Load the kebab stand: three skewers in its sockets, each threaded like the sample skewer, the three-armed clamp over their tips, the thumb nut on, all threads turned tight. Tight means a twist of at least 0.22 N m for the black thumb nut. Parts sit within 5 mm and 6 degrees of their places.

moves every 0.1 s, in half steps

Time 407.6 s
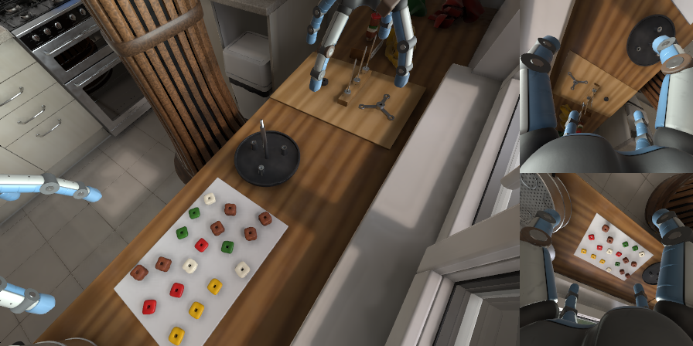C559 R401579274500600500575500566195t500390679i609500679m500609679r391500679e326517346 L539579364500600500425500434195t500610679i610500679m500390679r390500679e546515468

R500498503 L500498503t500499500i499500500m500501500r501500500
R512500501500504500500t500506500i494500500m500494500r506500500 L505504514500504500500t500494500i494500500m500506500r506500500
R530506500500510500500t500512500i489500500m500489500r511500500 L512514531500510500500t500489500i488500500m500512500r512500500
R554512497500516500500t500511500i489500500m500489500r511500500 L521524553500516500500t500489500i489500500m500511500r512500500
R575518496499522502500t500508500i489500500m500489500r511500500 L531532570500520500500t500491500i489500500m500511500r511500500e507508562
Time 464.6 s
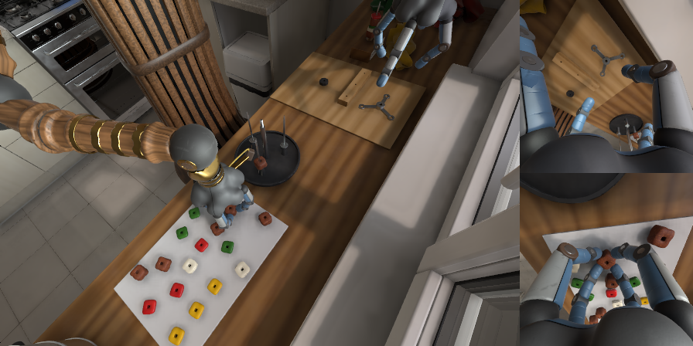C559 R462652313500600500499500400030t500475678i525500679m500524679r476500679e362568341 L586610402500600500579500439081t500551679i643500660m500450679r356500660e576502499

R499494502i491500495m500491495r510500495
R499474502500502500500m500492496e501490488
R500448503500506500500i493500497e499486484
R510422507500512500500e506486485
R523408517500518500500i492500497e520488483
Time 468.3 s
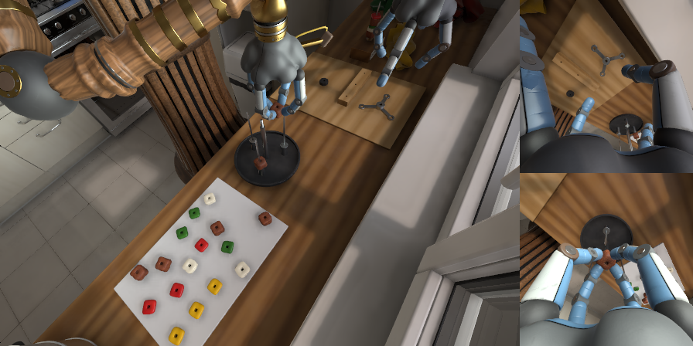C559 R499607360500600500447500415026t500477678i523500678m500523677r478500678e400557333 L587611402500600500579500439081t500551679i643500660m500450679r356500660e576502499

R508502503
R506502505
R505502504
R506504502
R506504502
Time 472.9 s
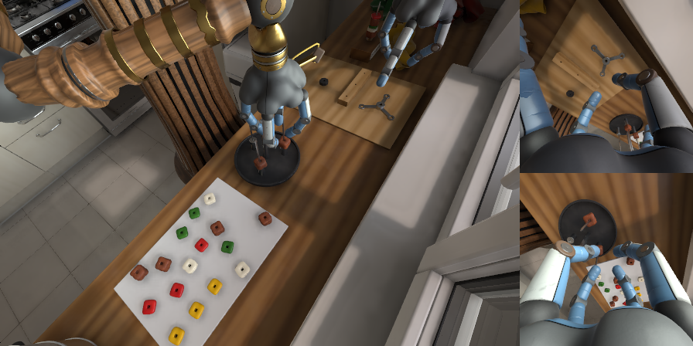C559 R497610342500600500481500402041t500469679i530500679m500531679r469500679e395549325 L587610402500600500579500439036t500528679i646500657m500472679r354500657e576501499

R474528424500464500500
R474536424500464500500
R474546427500466500500e478484486
R474554427498466499500e481486489
R476562428498466499500e488494493
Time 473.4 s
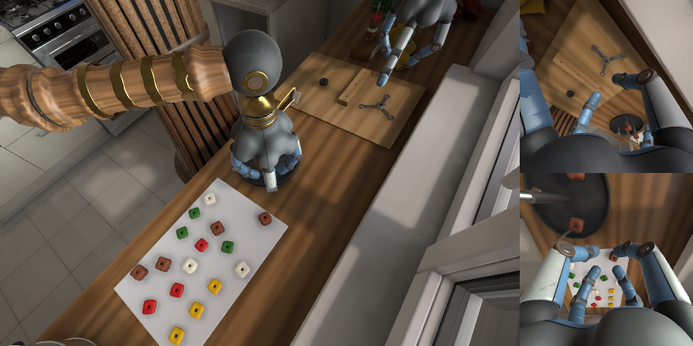C559 R491623321500600500516500401041t500469679i530500679m500531679r469500679e387545321 L587611402500600500579500439036t500528679i646500657m500472679r354500657e576501499

R477568433500466500500e494500498
R479566440498468499500
R482562447498470499500
R484554461498474499500
R489544475498480499500e510500503
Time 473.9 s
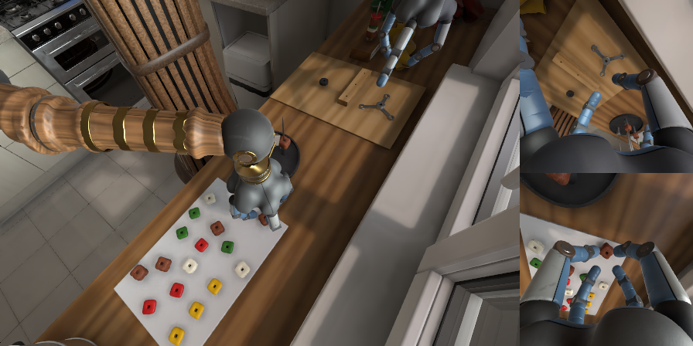C559 R487640306500600500543501410041t500469679i530500679m500531679r469500679e386546321 L587610402500600500579500439036t500528679i646500657m500472679r354500657e576502499

R494530488498490499500
R497518498498496499500
R498510503
hold
R497498500
hold
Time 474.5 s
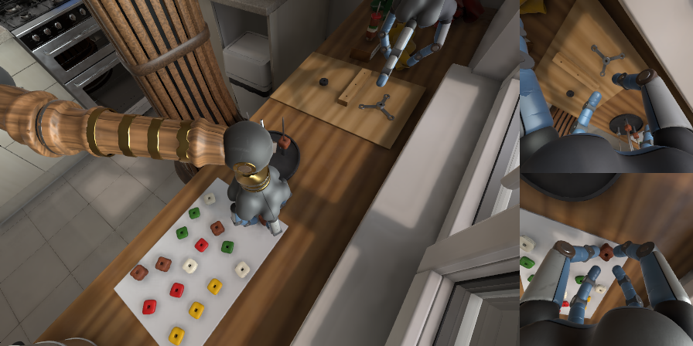C559 R486644305500600500546500411041t500469679i530500679m500531679r469500679e386546322 L587611402500600500579500439036t500528679i646500657m500472679r354500657e576502499

R497502500
R499514502501496498500
R499528502501492498500
R497532500500494500500
R497526500
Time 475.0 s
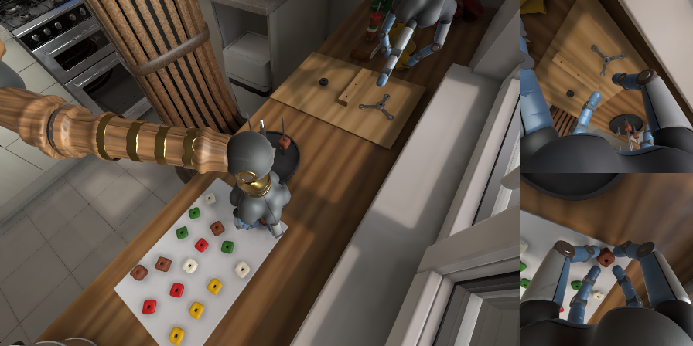C559 R487650305500600500549500413041t500469679i530500679m500531679r469500679e388548323 L587611402500600500579500439036t500528679i646500657m500472679r354500657e576502499

R497514500
hold
hold
Rt500503500i497500500m500497500r503500500
Rt500505500i495500500m500494500r506500500
Rt500506500i494500500
